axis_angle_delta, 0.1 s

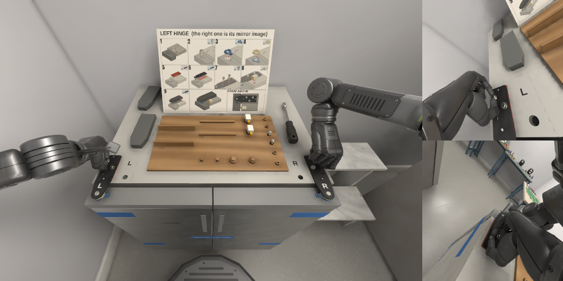R 431 -338 7, -6 3 -100, -99 -10 6, 1, tips 18 34 106, 18 56 108, 6 44 63, -10 42 56, -22 42 51. L 435 337 7, 5 6 -100, -96 -26 -7, 1, tips 17 -34 106, 19 -56 108, 7 -45 64, -10 -42 57, -22 -41 52. Base. Head 0 43. Camera 129 0 466, 65 0 -76, 0 -100 0

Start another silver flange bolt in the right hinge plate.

right position: 0.1 0.1 -0.1; rotation: 0.00 0.00 -1.00 22.5; gripper: 0.0; thumb: -0.1 0.9 -0.4; index: 0.2 -1.1 -0.7; middle: 0.0 0.0 0.1; ring: 0.0 0.1 0.0; little: 0.0 0.0 0.0
left position: 0.1 -0.1 -0.1; rotation: -0.02 0.00 -1.00 23.5; gripper: 0.0; thumb: 0.2 -0.8 -0.4; index: 0.1 0.7 -0.5; middle: 0.0 0.0 0.0; ring: 0.0 -0.1 -0.1; little: 0.0 0.0 0.0
base: 0.0 0.0 0.0
